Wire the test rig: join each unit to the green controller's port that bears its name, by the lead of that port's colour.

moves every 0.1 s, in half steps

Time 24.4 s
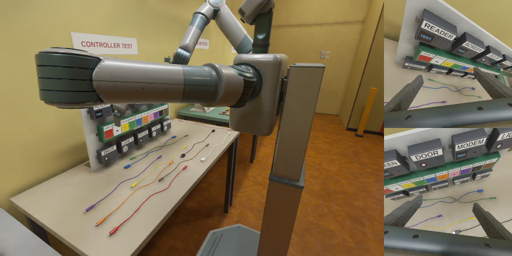C520 R460556524457585532574513566128e530435543 L421560476464564568533440573128e446504344

R498540601540476524500e461576587 L507528558463488552500
R497540599539474526500e462594601 L509524559462492555500
R496536598539472529500e467610614 L511524558463494557500
R496534593537472530500e479622623 L514522554464496556500
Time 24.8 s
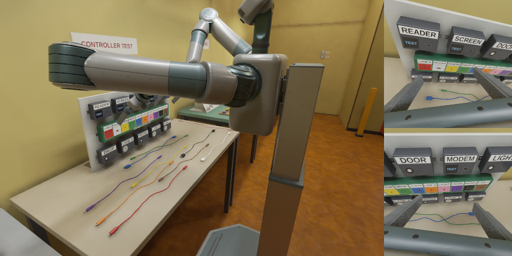C520 R460563541440569542562506578128e525449559 L422565486441562552544471585128e433501371

R498534588534472529500e493634629 L517522552466498555500
R500530575528476526500e508630619 L516516546471500548500
R502522558521482522500e517612602 L515512535477502538500
R501512536515488515500e518580570 L512506521486502524500
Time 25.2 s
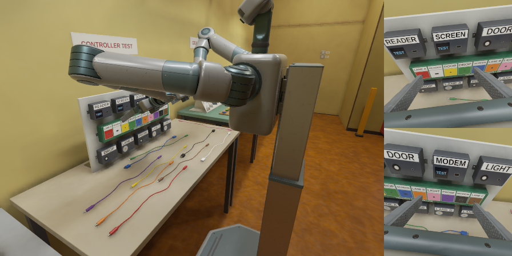C520 R459568554426553542550501587128e525470580 L425568494426552543549497587128e427501400

R501504515 L507502508
hold
hold
hold
